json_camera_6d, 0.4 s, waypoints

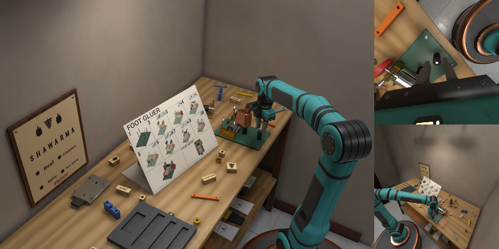R 338 17 1770, -1 81 58, 49 51 -70, 32. Base. Camera 1110, 2 -81 -58
{"arm": {"position": [0.338, 0.017, 1.770], "rotation": [0.872, -0.277, 0.403, 0.489, 0.514, -0.705], "gripper": 0.032}, "base": [0.000, 0.000, 0.000]}

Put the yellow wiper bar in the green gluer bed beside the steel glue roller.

{"arm": {"position": [0.349, -0.061, 1.812], "rotation": [0.805, -0.367, 0.466, 0.593, 0.475, -0.650], "gripper": 0.067}, "base": [0.000, 0.000, 0.000]}
